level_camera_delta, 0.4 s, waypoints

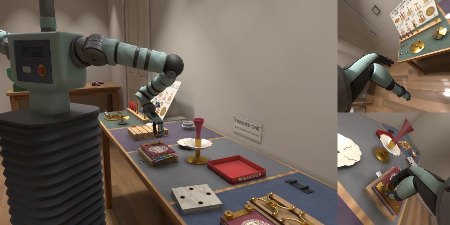R -53 399 1236, 0 100 0, 57 0 -83, 18, tips 13 23 104, 18 54 105, 4 53 105. L -682 184 1726, 0 100 0, -49 0 -87, 81, tips 13 10 103, 18 -89 104, 3 -90 105. Base. Camera 1289, 0 23 97, 100 0 0

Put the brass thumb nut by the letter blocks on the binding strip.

R500500501500500500486t501513497i500491497m500497499 L500501501 B500500500
